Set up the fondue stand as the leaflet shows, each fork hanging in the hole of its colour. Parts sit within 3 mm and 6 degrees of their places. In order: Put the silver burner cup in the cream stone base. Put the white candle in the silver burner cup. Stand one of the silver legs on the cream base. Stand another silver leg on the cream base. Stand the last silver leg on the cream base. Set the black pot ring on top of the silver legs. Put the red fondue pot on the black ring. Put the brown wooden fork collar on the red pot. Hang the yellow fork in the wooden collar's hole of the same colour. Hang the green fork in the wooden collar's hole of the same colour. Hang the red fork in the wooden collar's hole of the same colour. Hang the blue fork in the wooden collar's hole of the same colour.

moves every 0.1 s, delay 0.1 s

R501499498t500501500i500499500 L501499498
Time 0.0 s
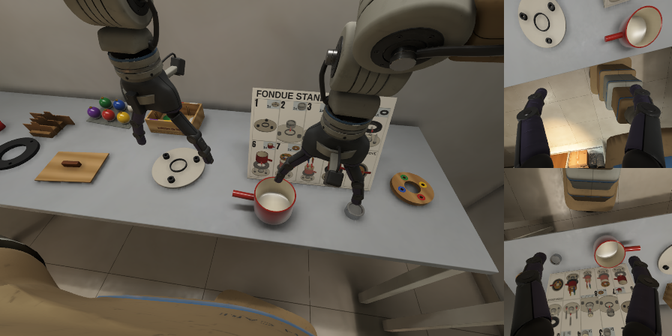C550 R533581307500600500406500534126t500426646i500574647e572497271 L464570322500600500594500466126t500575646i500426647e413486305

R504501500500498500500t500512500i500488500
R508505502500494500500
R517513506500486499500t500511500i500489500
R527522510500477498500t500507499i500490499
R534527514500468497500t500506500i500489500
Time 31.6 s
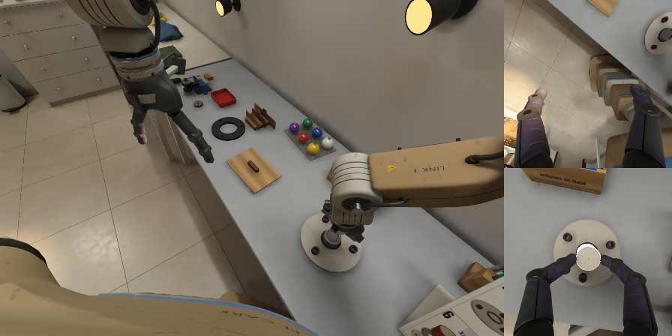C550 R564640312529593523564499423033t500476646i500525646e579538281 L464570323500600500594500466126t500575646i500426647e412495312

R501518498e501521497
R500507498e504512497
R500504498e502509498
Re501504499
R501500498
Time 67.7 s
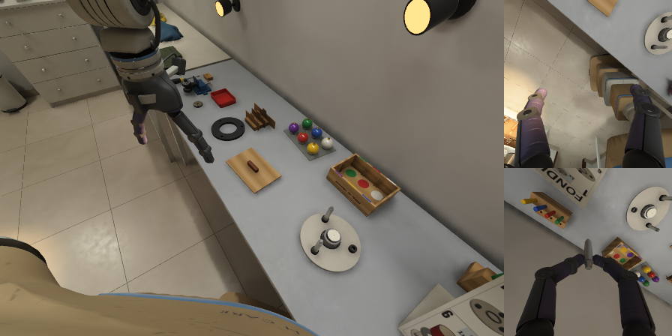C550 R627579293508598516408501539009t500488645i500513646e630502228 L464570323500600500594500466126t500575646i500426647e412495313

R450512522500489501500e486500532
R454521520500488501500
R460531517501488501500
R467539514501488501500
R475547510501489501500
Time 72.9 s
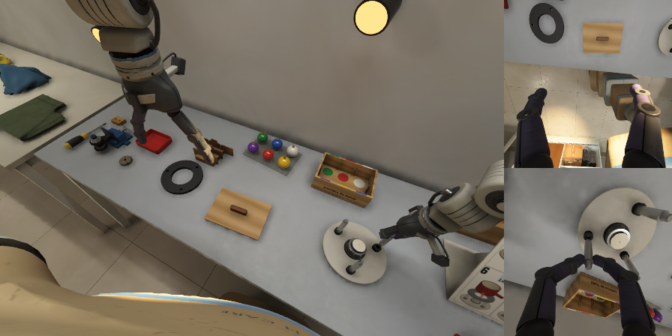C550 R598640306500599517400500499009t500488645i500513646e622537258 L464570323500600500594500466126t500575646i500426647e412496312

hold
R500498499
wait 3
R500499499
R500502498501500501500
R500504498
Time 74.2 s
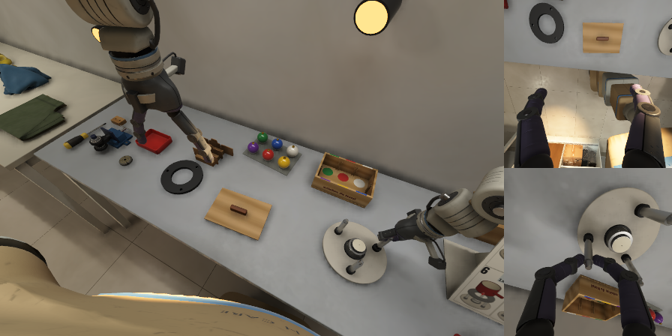C550 R598643306499598518400499499009t500488645i500513646e623540257 L464570323500600500594500466126t500575646i500426647e412495312

R499504499
R500503499
hold
hold
hold
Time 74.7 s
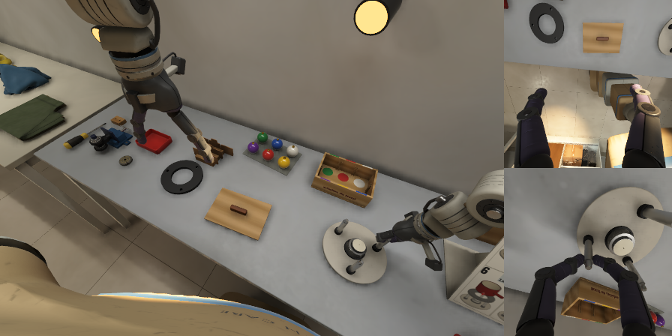C550 R598645306499598518400499499009t500488645i500513646e622542257 L464570323500600500594500466126t500575646i500426647e412495312

R499500499t500508497i500486494
R499501499t500501499i500497499
Rt500498500i500502500
R500499498t500497500i500504500
Rt500494500i500506500
Rt500493500i500507500
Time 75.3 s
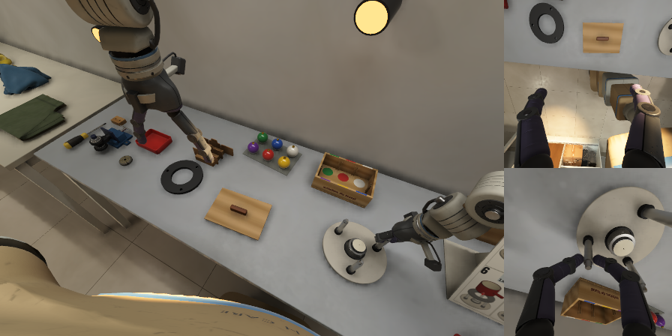C550 R598646306499598518400499499015t500485645i500516646e622542257 L464570323500600500594500466126t500575646i500426647e412495312

Ri500505501
R500497499t500497501 L499500499t500491500i500510500
R500492499 L496504502500498500500t500488500i500512500
R499483499 L492512507500494500500t500489500i500511500e497503501
R499471499 L487522514500489500500t500491499i500510499e494504500
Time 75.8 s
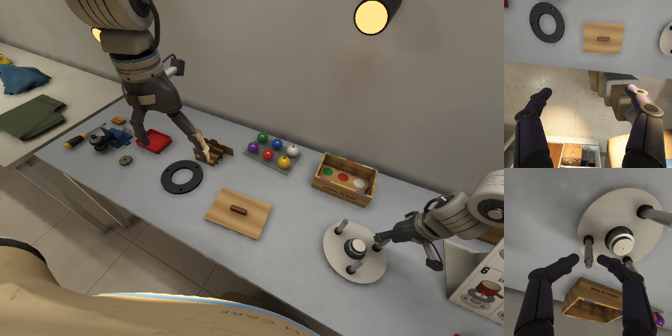C550 R598644306499598518400499499027t500478646i500522647e622542257 L463571324500600499595500468113t500565646i500436647e411496313

R499460499 L482530519501483500500t500493500i500511500e492506500
R500450499501500499500 L476538525501477500500t500494500i500511500e491512503
R500443499 L473543528501472500500t500494500i500512500e490521508
R499439499501501498500 L472545530501468500500t500494500i500512500e489530512
R499439499 L472545529501466500500t500493500i500512500e490534512
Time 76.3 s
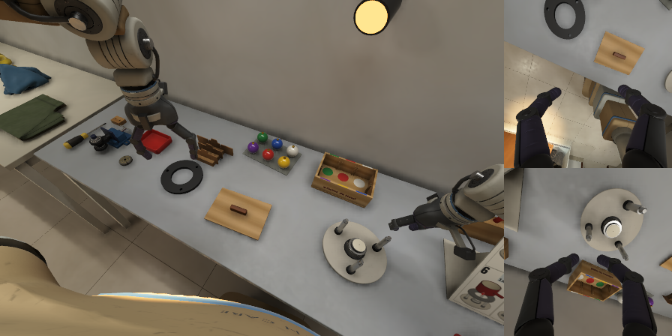C550 R598621306500598519400500499027t500478646i500522647e625529253 L453590336500600499600500505087t500555646i500451647e407501314

R499438498500500498500 L472546530501464500500t500492500i500512500
R498439497500500498500 L473547529501464500500t500492500i500510500
R496440496501500498500e490461492 L474546528502466500500t500492500i500505500
R494440494501501498500e486456490 L476547526502467500500t500492500i500504500e500537509
R491440490501501497500e482453487 L477549524501467500500t500491500e502542509
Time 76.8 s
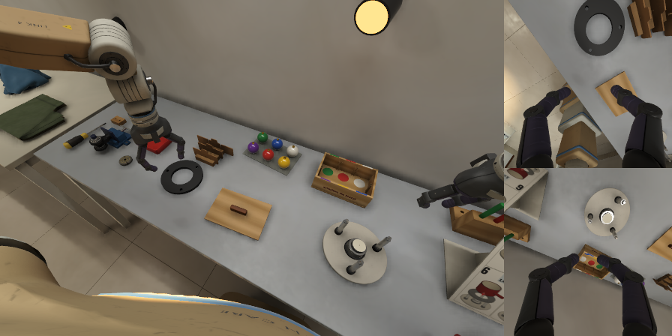C550 R597590305504598522400504500027t500478646i500522647e625510247 L439614352500600499578501563062t500543646i500465647e403518319

R488446488e481457486 L480551522501467500500t500498500i500505499e506543508
R485454486500500498500e481462485 L483554519502466500500t500491499i500516497e512540508
R486464486e484472488 L488554514502467500500t500498500i500502500
R489476488500500499500 L492549508501472500500t500496500i500497501
R493488492 L497538504501480500500
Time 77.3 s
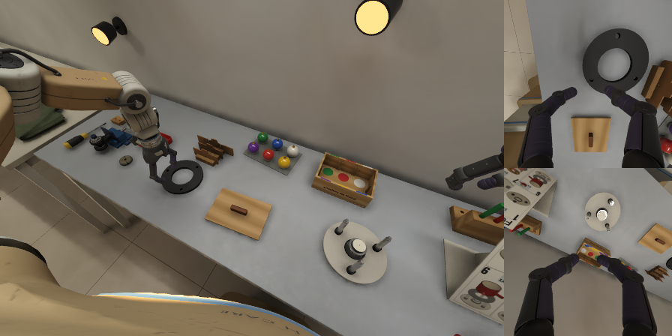C550 R591566299508597523400508501027t500478646i500522647e617489239 L430642362500600499530501595044t500534646i500474646e408538323

R497495495 L501525501501489500500
L502513500
L501505499
L501502498i500499500
hold
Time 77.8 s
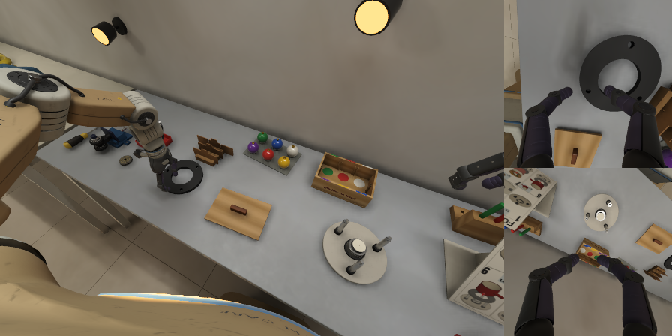C550 R590565298508597523400508501027t500478646i500522647e615487238 L429652363500600499517501599050t500533646i500468647e412547324

hold
R501499499
hold
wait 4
L500497498
hold
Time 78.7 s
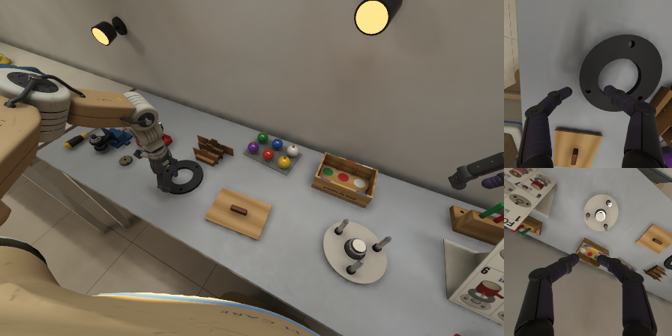C550 R590565298508597523400508501027t500478646i500522647e615487238 L429653363500600500517500599050t500533646i500467647e412548323

hold
L501499498
L501504498
L501511499
L501519500501500500500
L501522501t500495500i500505500
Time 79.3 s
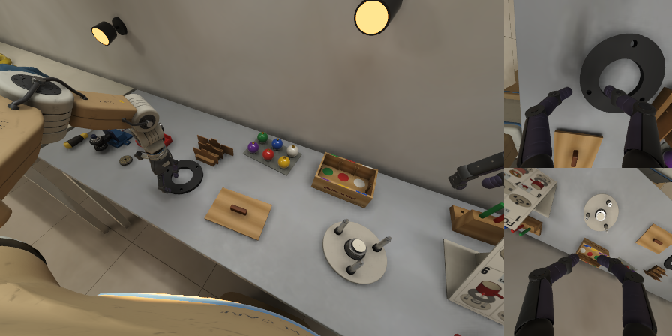C550 R590565298508597523400508501027t500478646i500522647e615487238 L429655363500600499517501599050t500533646i500467647e413549324

L501518500
L501511499t500495500i500505500
L501505499t500495500i500506500
L500501498t500495500i500506500
L500499498t500495500i500506500
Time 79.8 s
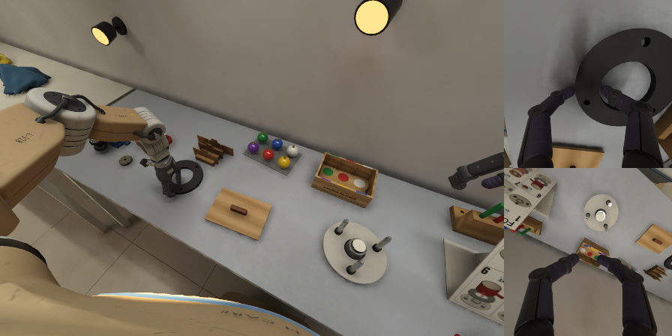C550 R590565298508597523400508501027t500478646i500522647e615487238 L430664363500600500517500599039t500528646i500472647e418556323

Lt500498500i500500499
Lt500490497i500515495
Lt500480493i500529488
L500499499500499500500t500473488i500540481
hold
L500498498t500474488i500539481
hold
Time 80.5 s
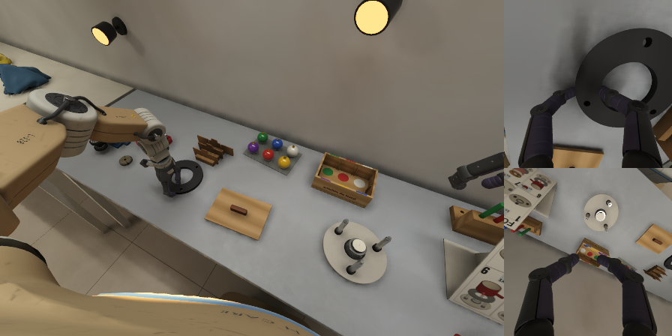C550 R590565298508597523400508501027t500478646i500522647e615487238 L430664363500600500516500599031t500523646i500476646e418556323

hold
L500491499
L500482498501501500500
L500468495502508500500
L499456490503516499500
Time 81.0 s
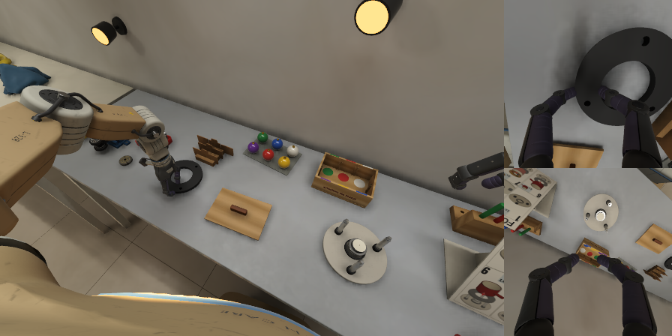C550 R590565298508597523400508501027t500478646i500522647e615487238 L430661363500600500517500599031t500523645i500476646e416554323

L497449482504521498500
L495447475504524498500
L495448471504522498500t500474488i500530485
L495455471503517499500
L496468477501511499500
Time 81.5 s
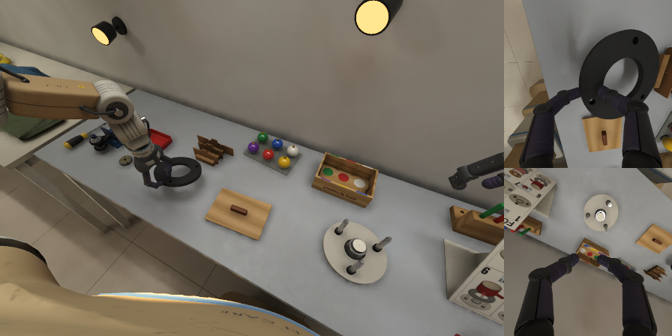C550 R590565298508597523400508501027t500478646i500522647e616487238 L428637354503600506550493587022t500522646i500484643e395536316

L498480485500506499500
L500490493
L500495497
L500497498501500500500
hold
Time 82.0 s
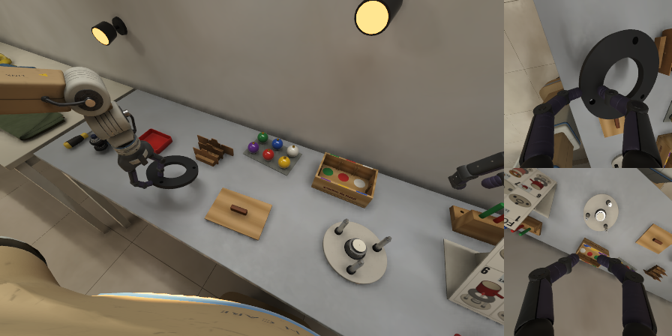C550 R590565298508597523400508501027t500478646i500522647e616487238 L427629347505600506559492581022t500523646i500484643e389533311

hold
hold
B500496499
B499489498
B499481496
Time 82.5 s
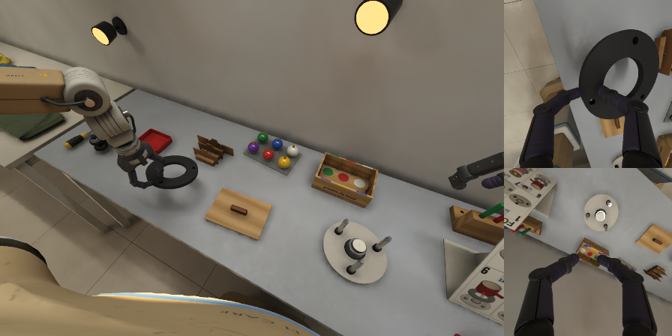C550 R590565298508597523400508501027t500478646i500522647e616487238 L427629347505600506559492581022t500523646i500484643e389533311

B499473495
L503497498 B498466494
B497458493
L500497498501500499500 B497452491
L500497498 B497446490
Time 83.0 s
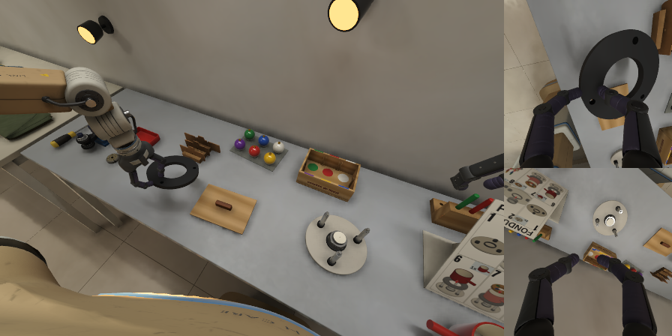C550 R591565298508597523400508501027t500478646i500522647e617488237 L427629347504600506559492581022t500523646i500484643e389533311

B496439488
B496434488
B496433488
B495428487
B495426486
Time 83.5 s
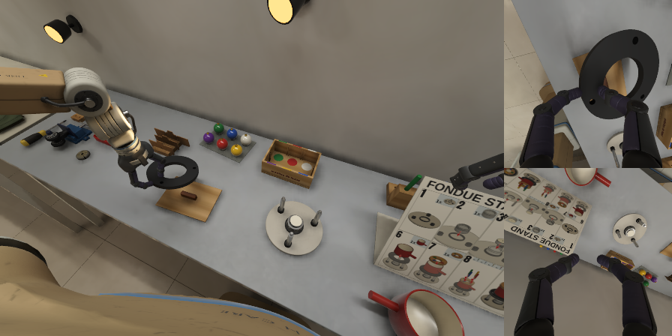C550 R590565298508597523400508501027t500478646i500522647e616487238 L427629347505600506559492581022t500523646i500484643e388533311

B495425486
B495424486
B495426486
B495427486
B495431487
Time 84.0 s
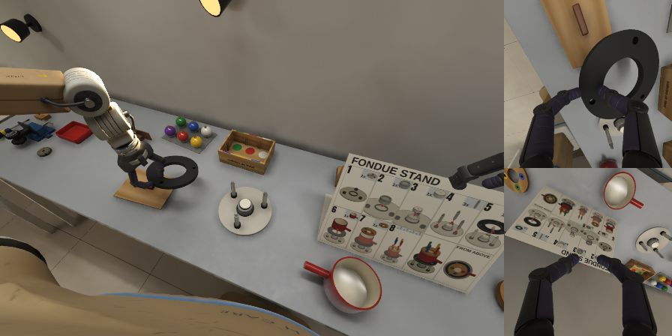C550 R590565298508597523400508501027t500478646i500522647e616487238 L427629347505600506559492581022t500523646i500484643e388533311

B496433488
B496437488
B496441489
B496448491
B497453492
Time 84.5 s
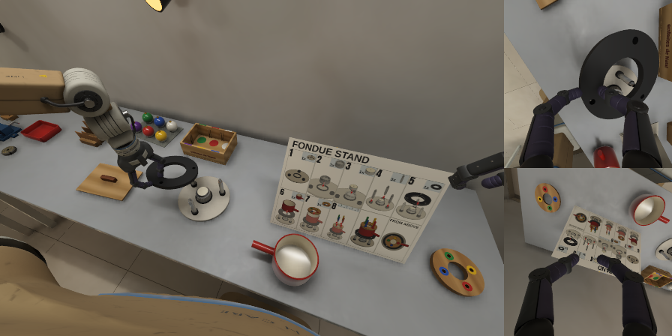C550 R590565298508597523400508501027t500478646i500522647e617487237 L426629347505600506559492581022t500523646i500484643e390533310

B498461493
B498467494
B498475495
B499484496
B500491498
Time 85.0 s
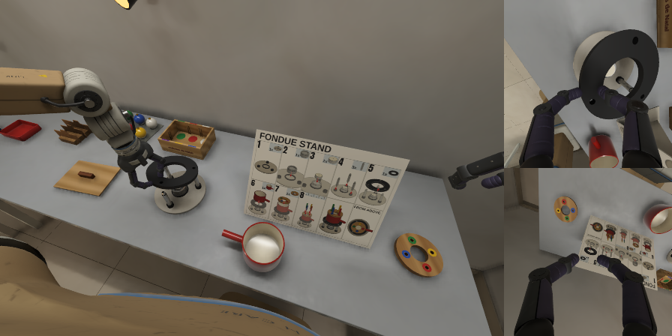C550 R590565298508597523400508501027t500478646i500522647e616487238 L426629347505600506559492581022t500523646i500484643e389533311

L498498500
hold
hold
hold
hold
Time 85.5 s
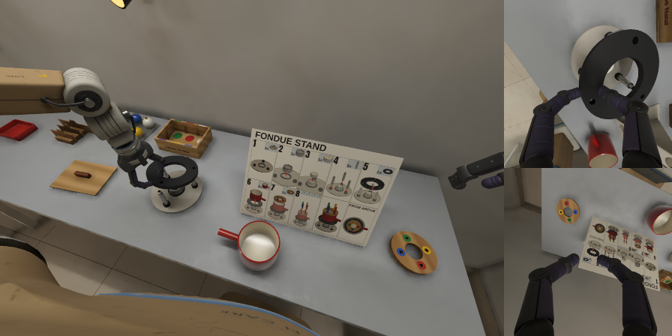C550 R590565298508597523400508501027t500478646i500522647e616487238 L427629347505600506559492581022t500523646i500484643e388533311

L501497498
L498499499
L494502500
L491507501501499500500
L490510502
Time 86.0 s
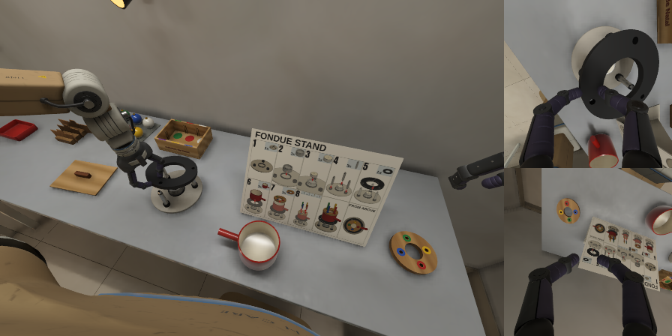C550 R590565298508597523400508501027t500478646i500522647e615487238 L425630347505600506559492581022t500523646i500484643e388533310

L494509501
L497507498
L500504498
L500502498
L501501499t500486494i500520490
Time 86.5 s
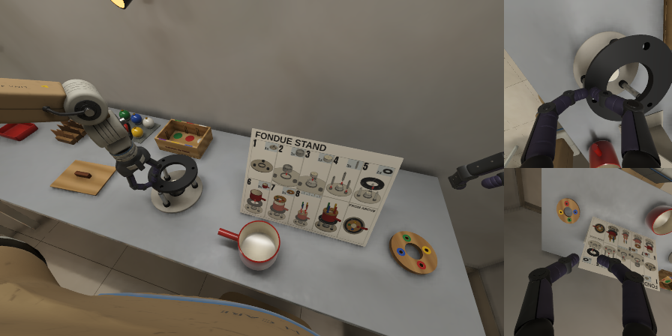C550 R590565298508597523400508501027t500478646i500522647e616487238 L422635348505600508558491581000t500508640i500497639e387535310

Lt500511506i500487508
Lt500507506i500491508
Lt500504504i500494506
Lt500499502
Lt500496500i500504500
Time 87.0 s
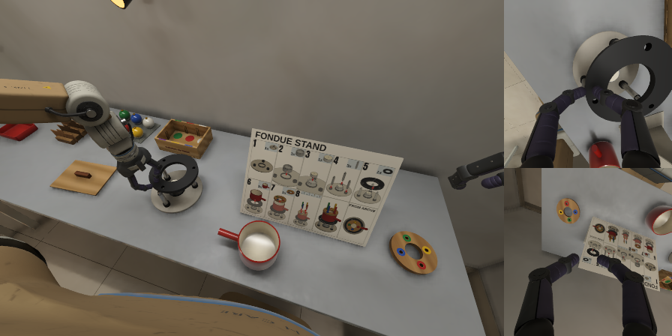C550 R590565298508597523400508501027t500478646i500522647e616487238 L422636348505600507558491581009t500514646i500489646e388536310

Lt500495500i500505500
Lt500495500
Lt500495500i500504500
Lt500495500
L501495499499500501500t500490495i500515492
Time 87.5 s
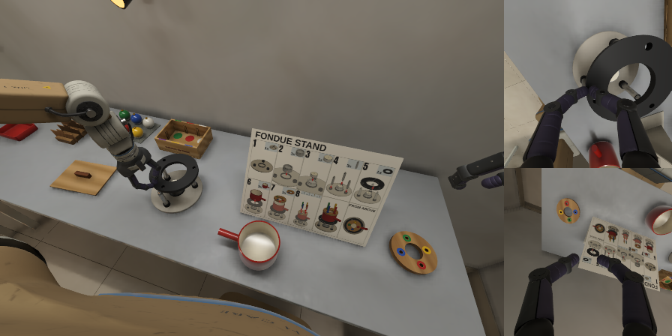C550 R590565298508597523400508501027t500478646i500522647e616487238 L422635348505600507558491581000t500509646i500493647e388536310

L501491499498500501500t500485492i500524487
L502491500498500502500t500494495i500514492
L503493501498500502500t500513500i500491499
L504495502498500502500t500525501i500473501
L505497502498500501500t500523501i500470502
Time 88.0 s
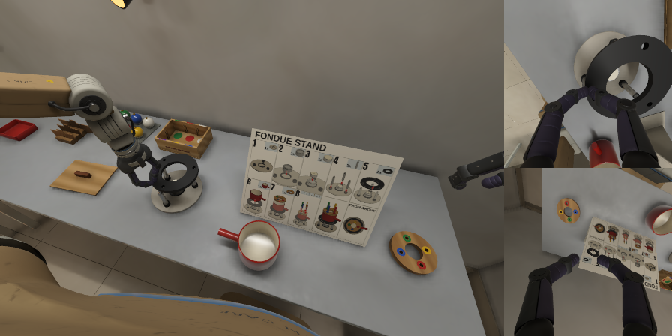C550 R590565298508597523400508501027t500478646i500522647e616487238 L423633349503600504558495581000t500508645i500495645e390534312

L505498503498500501500t500519500
L506498503498500502500i500489500
L505498502t500504500
L504498501499500501500i500500499
L502498500
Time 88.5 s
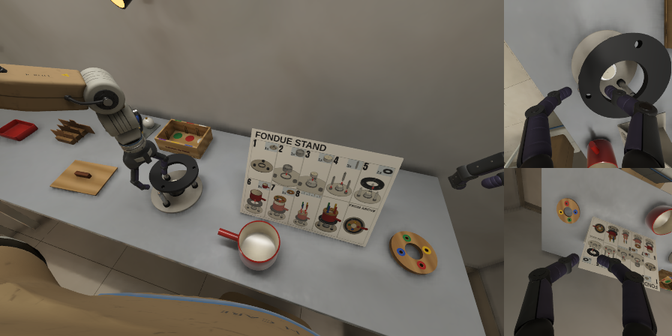C550 R590565298508597523400508501027t500478646i500522647e615487238 L425633351500600501558499581052t500535646i500466647e394534316

L502498500t500499500
hold
hold
hold
L500502498
L500506497499501500500
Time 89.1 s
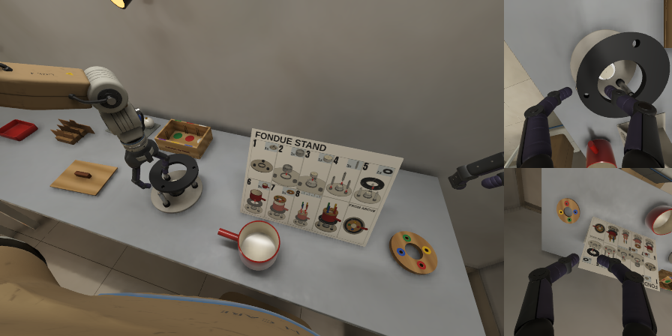C550 R590565298508597523400508501027t500478646i500522647e615487238 L426632351500600500558500581050t500534646i500467646e396534316

L500510497
L500512498t500495500i500504500
L500511498
L500507498t500495500i500504500
L501503499t500495500i500504500
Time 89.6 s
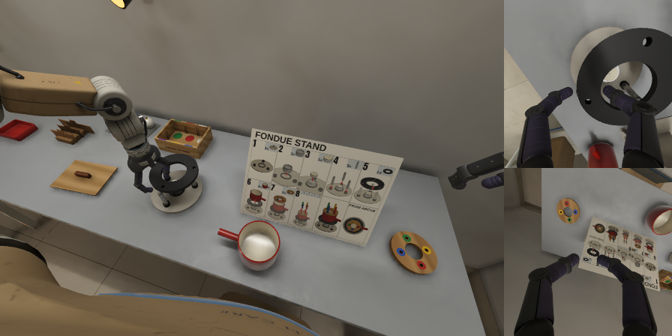C550 R590565298508597523400508501027t500478646i500522647e615487238 L426638351500600499559501581045t500531646i500469646e397537317

Lt500495500i500504500
Lt500495500i500504500
Lt500500501i500504500
L500499498t500501500i500504500
Lt500494498i500507498
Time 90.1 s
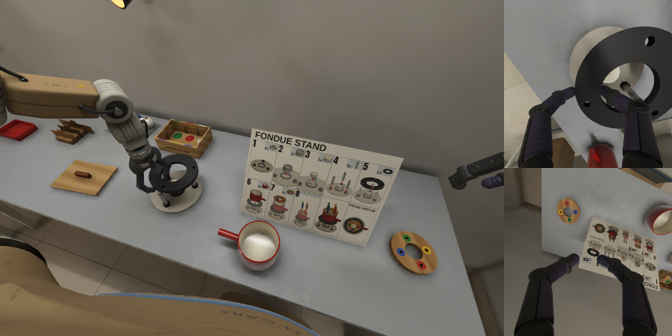C550 R590565298508597523400508501027t500478646i500522647e615487238 L426639351500600499559501581036t500526647i500474646e397537317

Lt500482494i500521493
Lt500473489i500533485
Lt500472488i500536483
Lt500473488i500537482
L500497499501500500500
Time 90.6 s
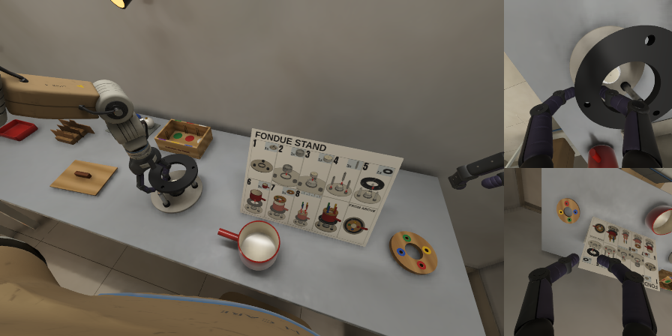C550 R590565298508597523400508501027t500478646i500522647e615487238 L426640351500600499559501581031t500523645i500476646e397538317

L500495499502500499500
L501493499503499498500
L501493499503499498500
L501492498504500498500
L500492497504500498500
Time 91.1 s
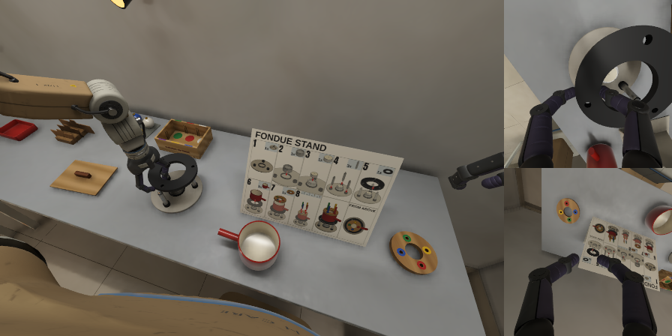C550 R590565298508597523400508501027t500478646i500522647e616487238 L426638351502600502558497581030t500523646i500476645e395537316

L498493496504500497500
L495493495
L493494494
L494496494
L495497495
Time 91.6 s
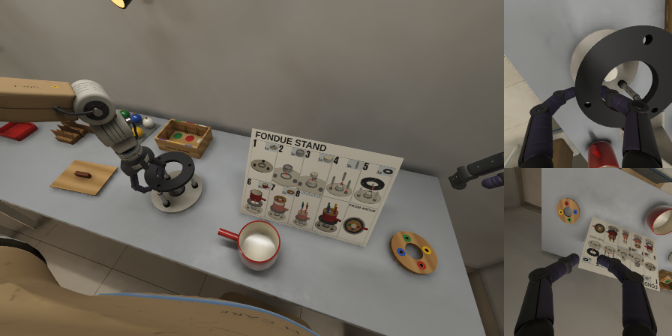C550 R590565298508597523400508501027t500478646i500522647e616487238 L424636349505600506558493581030t500523646i500476645e390536312

L497497496
hold
L499497498
L500497498
hold
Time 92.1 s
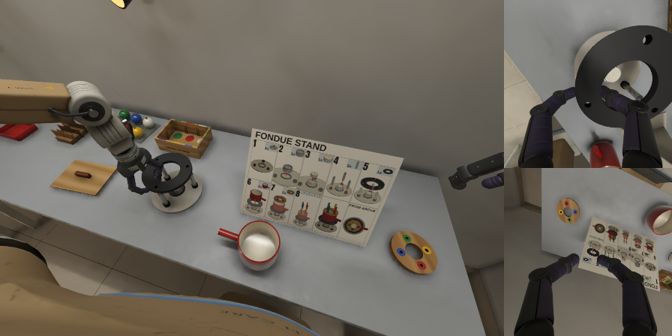C550 R590565298508597523400508501027t500478646i500522647e616487238 L422636348504600506558493581030t500523646i500476645e388536311

hold
hold
L501499499
L501500499500501501500
L502501500
L502502500500502502500
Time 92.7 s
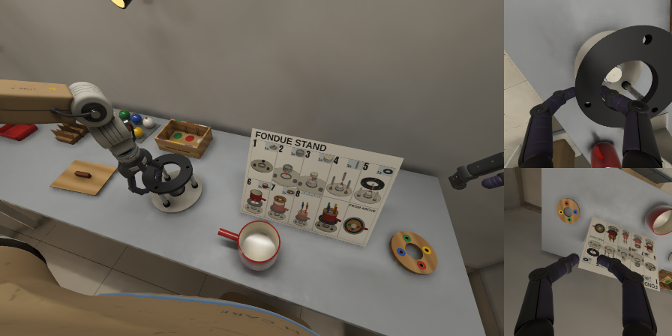C550 R590565298508597523400508501027t500478646i500522647e616487238 L422637348503600505559494581030t500523646i500476645e389537311

L501503499
L501503499
L501503499
L501503499
L501503499
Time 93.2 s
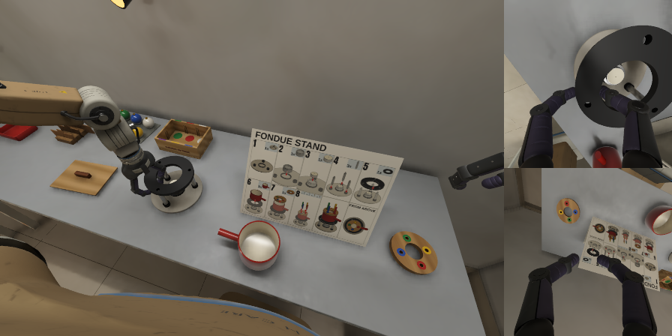C550 R590565298508597523400508501027t500478646i500522647e616487238 L422640348502600504560496580030t500523646i500476645e391538313

L501502499
hold
hold
hold
L500499499500500500500t500484495i500521493
